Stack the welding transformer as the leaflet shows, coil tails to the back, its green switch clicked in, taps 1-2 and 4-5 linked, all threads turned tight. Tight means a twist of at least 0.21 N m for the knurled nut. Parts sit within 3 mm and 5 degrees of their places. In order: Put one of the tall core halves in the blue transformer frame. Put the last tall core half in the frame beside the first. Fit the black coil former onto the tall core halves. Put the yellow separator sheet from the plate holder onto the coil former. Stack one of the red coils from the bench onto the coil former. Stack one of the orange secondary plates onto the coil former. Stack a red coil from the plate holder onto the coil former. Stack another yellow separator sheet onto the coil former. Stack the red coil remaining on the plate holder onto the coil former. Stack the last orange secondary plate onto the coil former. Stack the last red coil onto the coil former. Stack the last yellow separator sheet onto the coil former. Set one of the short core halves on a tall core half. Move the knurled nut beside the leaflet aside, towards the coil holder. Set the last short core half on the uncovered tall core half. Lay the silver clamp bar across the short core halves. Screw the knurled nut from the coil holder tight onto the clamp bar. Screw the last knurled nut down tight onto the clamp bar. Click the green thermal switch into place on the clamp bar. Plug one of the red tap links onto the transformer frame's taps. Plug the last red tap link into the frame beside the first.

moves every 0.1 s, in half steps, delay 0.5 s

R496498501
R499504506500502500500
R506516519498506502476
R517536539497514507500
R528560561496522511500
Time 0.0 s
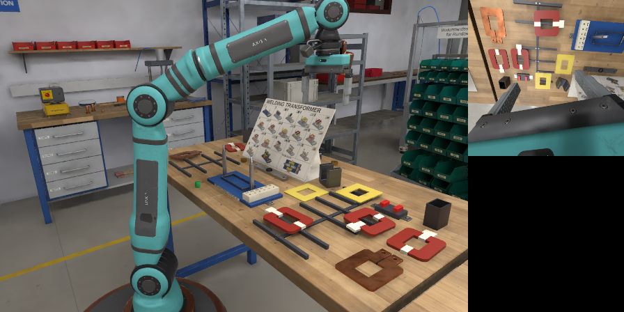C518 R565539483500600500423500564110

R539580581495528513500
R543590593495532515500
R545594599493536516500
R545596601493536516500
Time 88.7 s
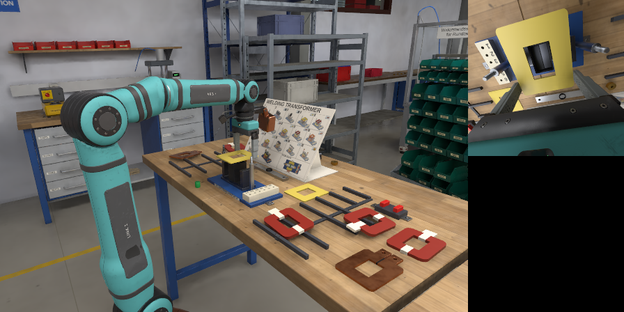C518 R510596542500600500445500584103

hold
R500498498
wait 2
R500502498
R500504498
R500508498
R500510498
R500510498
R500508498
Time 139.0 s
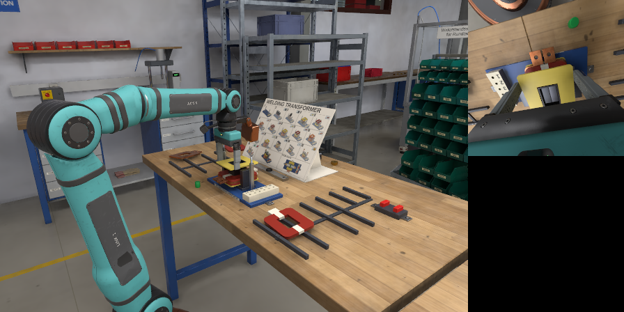C518 R493601531500600499445500583103

R498538500
R498542498
R498538498
R500528498
hold
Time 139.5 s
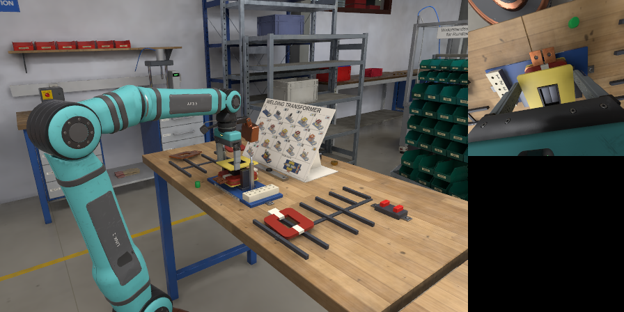C518 R494602531500600499445500583103

hold
hold
hold
R498500498500500500510
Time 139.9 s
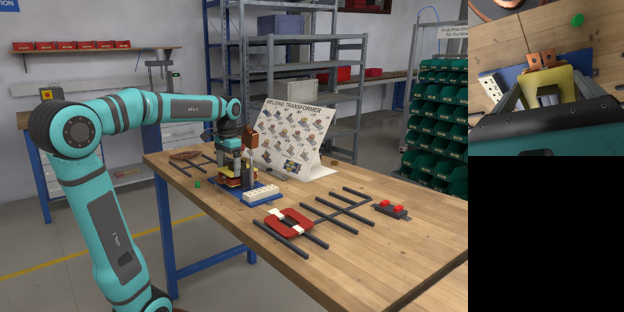C518 R493609531500600499445500583103

hold
hold
hold
R500488498
R500470500
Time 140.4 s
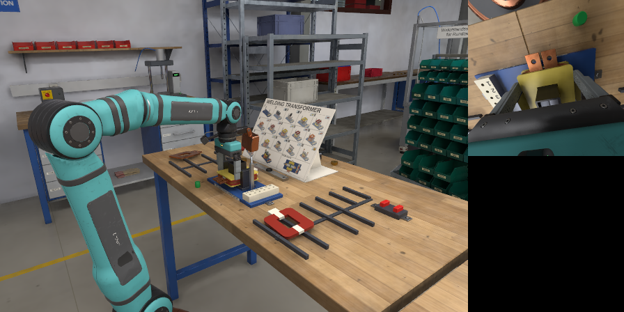C518 R494610531500600500445500583103

R501440496502498500500
R502406491502496500500
R515392468502480498500
R536400434502458498500
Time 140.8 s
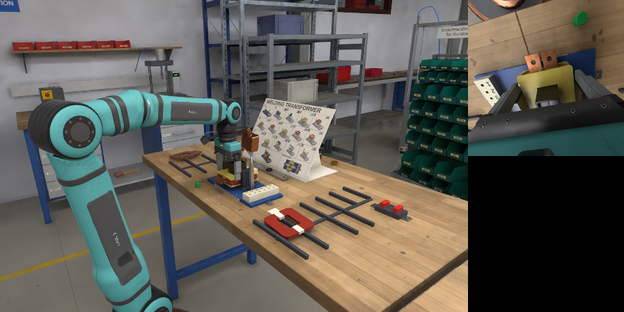C518 R493610531500600499445500583110

R558432401501436496497
R571466377501422494500
R575494368500416492500
R576514364500414492500
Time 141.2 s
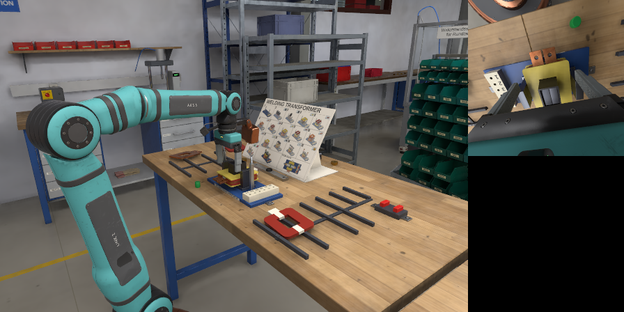C518 R494597530500600500442500581110

R578526366498414490500
R578534366498414490500
R576540366498416490500
R575546366495416489500
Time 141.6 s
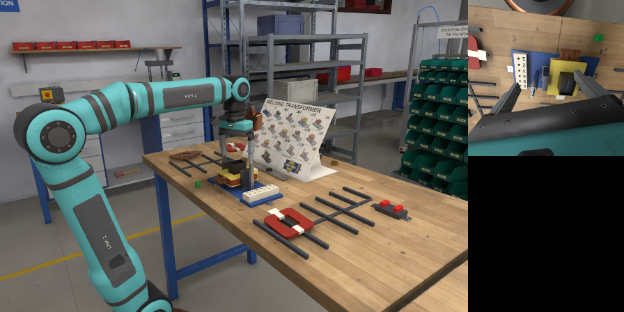C518 R505589512503600502414501551107

R572554373495420489500
R564564385495428489500
R551566409496444493500
R533562439497464495500
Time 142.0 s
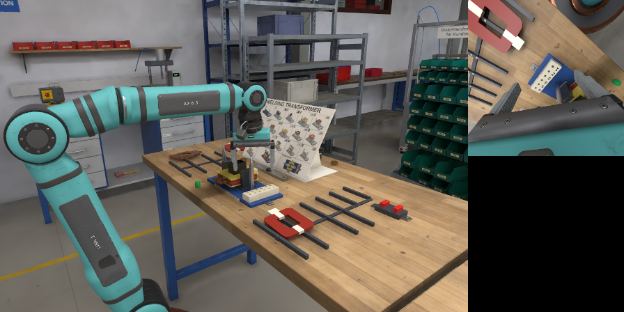C518 R518594490506600505400505503107

R517544467497480497500
R505526487
hold
hold
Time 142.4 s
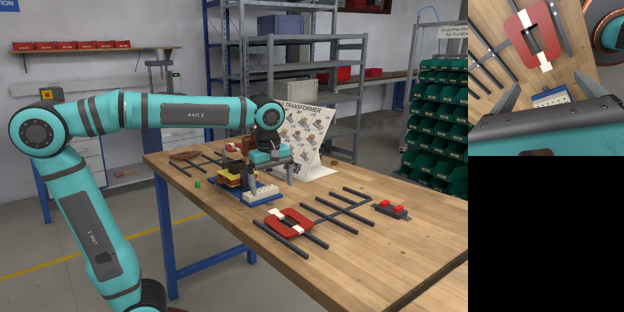C518 R530604470509599507409511461107

hold
R502514500
R504530501498500498500
R505546503
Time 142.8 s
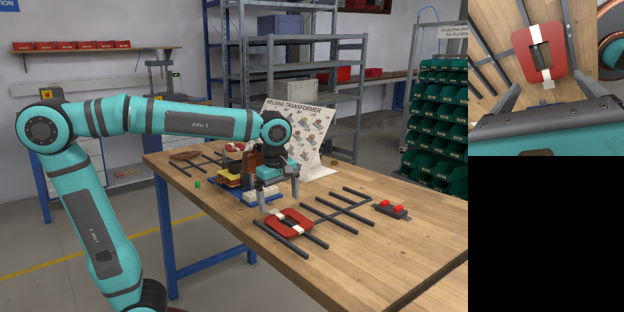C518 R532610466509599507413512452107

R502552502
R502544502
R500530500
R500514500
hold
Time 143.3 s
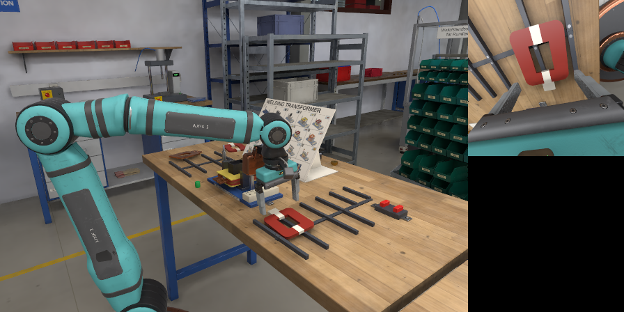C518 R533613467510599506413512452107

R500510500502500498460
R500508500503500495460
R500508500503502495490
R500508500503500495490
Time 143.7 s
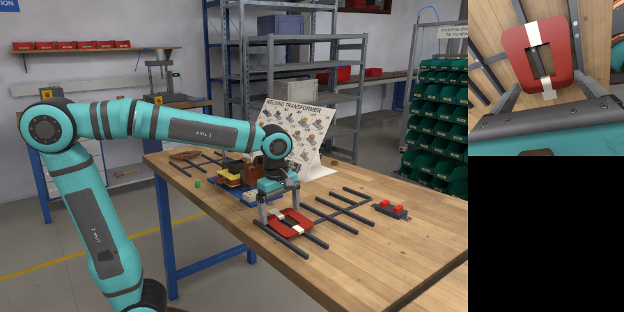C518 R533619467509599505413511452106

R500498500503500495490
R500480500
R500462500
R498446498
